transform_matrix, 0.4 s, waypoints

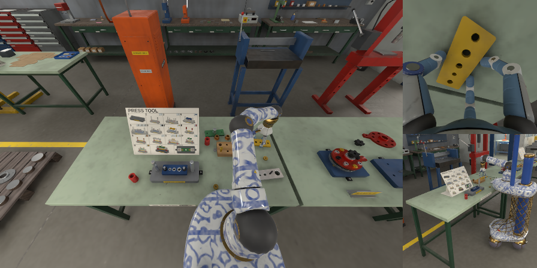R 592 -254 865, 1 -1 -100, 99 -13 1, 60, tips 0 -57 147, 27 15 146, -23 14 147. Base. Head 0 50. Camera 17 151 1604, 65 0 -76, 0 -100 0
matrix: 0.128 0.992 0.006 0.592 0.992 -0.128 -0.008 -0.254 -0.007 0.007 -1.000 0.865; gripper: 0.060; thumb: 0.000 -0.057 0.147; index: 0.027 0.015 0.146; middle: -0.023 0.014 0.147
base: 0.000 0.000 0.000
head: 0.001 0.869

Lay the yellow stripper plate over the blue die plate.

matrix: 0.128 0.992 -0.001 0.591 0.992 -0.128 -0.005 -0.253 -0.006 -0.001 -1.000 0.861; gripper: 0.042; thumb: 0.000 -0.056 0.147; index: 0.021 0.012 0.146; middle: -0.018 0.010 0.147
head: -0.001 0.869
